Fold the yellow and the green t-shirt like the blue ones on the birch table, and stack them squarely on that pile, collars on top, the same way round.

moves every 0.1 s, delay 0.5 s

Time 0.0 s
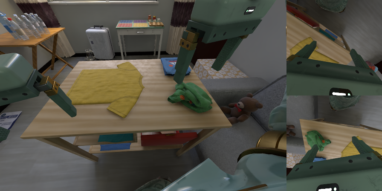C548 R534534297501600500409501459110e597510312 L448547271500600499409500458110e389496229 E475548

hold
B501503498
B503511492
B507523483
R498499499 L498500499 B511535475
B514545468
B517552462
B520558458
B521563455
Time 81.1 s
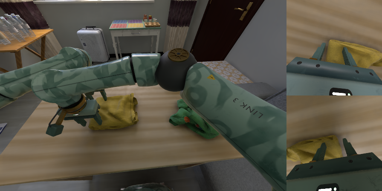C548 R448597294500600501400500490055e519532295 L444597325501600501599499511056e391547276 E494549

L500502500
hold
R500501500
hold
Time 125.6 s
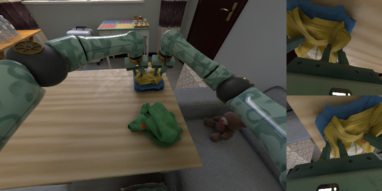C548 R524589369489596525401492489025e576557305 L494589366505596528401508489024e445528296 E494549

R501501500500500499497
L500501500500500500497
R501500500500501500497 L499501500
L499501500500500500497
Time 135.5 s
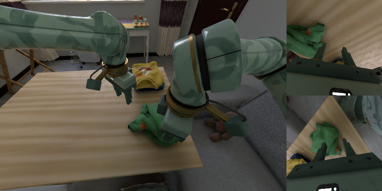C548 R521572278500600500459500409051e586531304 L482574309500600500427500568050e414509286 E494549

R503498502 L501501496500501500520
R505497505501499500500 L503502491500503500500
R507497507501498500500 L505503487500505500500
R509496508501498500500 L506504484500506500500
R511495510502498500500 L506507481500507500500
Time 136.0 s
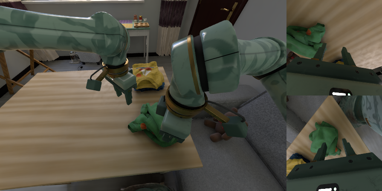C548 R520572277500600500459500409051e585531305 L482574309500600500427500568050e414509286 E494549

R512494512503498500500 L507509480500508500500
R514494513503497500500 L507510480500509500500
R515494514503497500500 L507512480500509500500
R516493515503497499500e520496490 L506514482500510500500
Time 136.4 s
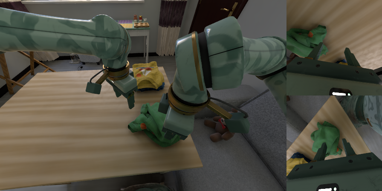C548 R522571279500600501461501408051e588531304 L483575306500600500430500571070e414510286 E494549

R516493516503497499500e520495489 L505515484500510500500
R516493516503497500500e520498488 L504516488500509500500
R516493516503497500500e519498488 L504518491500508500500
R516493516503496500500e518495487 L503519495500506500500
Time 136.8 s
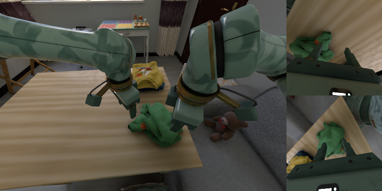C548 R527569284499600504464504407051e595531301 L486579298500600500438500578070e415511287 E494549

R515494515503497500500 L501519496
R514494514503497500500 L501520497500501500500
R513494513502497500500 L501519497500501500500
R512495511502498500500 L500518498
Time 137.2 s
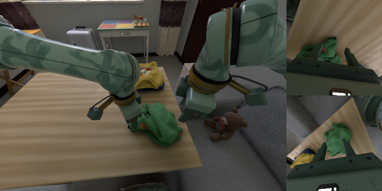C548 R534566291499600508468508406051e603530297 L488585292500600500449500586070e417515289 E494549

R510495509502498500500 L500516499500501500500
R508496507e507496493 L500513499
R506497506501499500500e505494494 L500510499500501500500
L500506499
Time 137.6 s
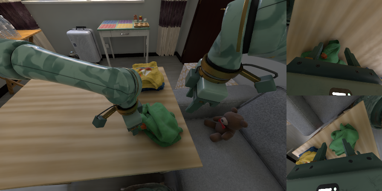C548 R540564298499599512473511405051e610529292 L489593290500600500454500589070e419521291 E494549

hold
hold
hold
hold
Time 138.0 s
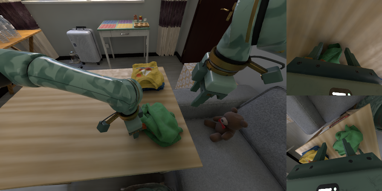C548 R545562302498599514475513404051e614529288 L489600289500600500456500590070e419526292 E494549

hold
L500499500500500500496
hold
L500499500500500500496
L500499499500500500496
L500500499500500500496
L500500499500500500496
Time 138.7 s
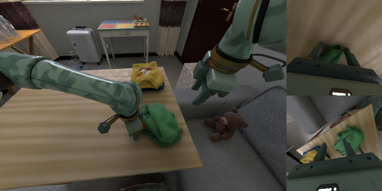C548 R545562303498599515476514404051e614528288 L489602289500600500456500590070e419528292 E494549

L500500500500500500496
L500499500500500500496
L500499499501500500496
L500499499501500500496
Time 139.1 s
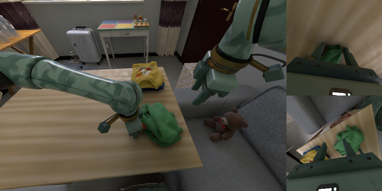C548 R545562303498599515476514404051e614528288 L489602289500600500456500590059e419527292 E494549

L500500499500500500496
L500500500500500500496
L500500500500500500496
L500499499500500500496
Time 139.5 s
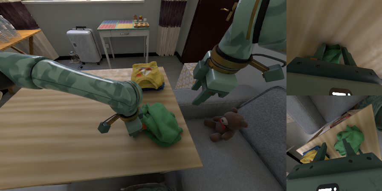C548 R545562303498599515476514404051e614528288 L489602289500600500456500590054e419528292 E494549

L500499499500500500496
L500499500500500500496
L500500500500500500496
L500500499500500500496
